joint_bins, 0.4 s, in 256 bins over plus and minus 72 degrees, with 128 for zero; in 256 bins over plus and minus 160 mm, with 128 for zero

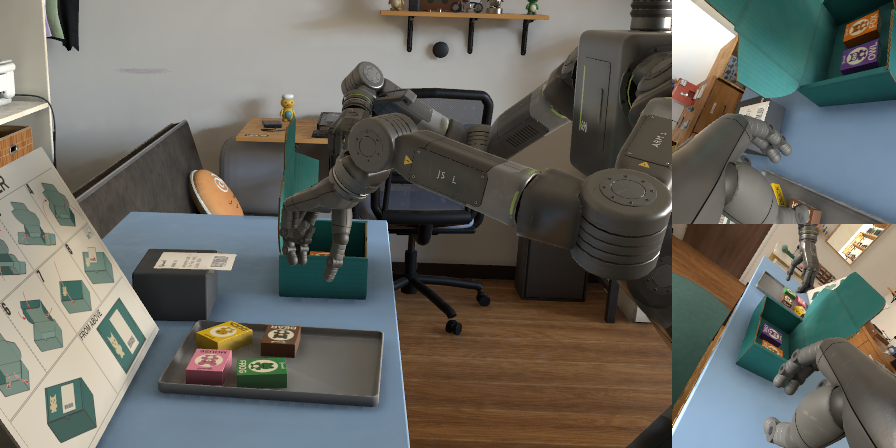R joints 39 38 -12 92 90 -95 -53, 463 -253 987, 4 24 -97, 16 96 25, 32, tips 15 24 124, 23 70 125, 6 70 125, -10 40 66, -21 39 59. L joints 49 57 -45 102 72 -60 -16, 514 237 967, 15 7 -99, -67 74 -5, 54, tips 15 -12 124, 24 -81 125, 6 -81 125, -10 -40 66, -21 -39 60. Torso joints 325. Base. Camera 456 1342 1341, 2 -96 -27, -100 -3 3

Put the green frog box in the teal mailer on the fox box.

128 128 128 128 128 128 128 84 128 128 128 128 128 128 128 128 128 128 128 128 128 128 128 132 127 133 93 160 117 59 142 128 128 128 128 128 128 128 128 128 128 128 128 128 128 128 128 128 128 128
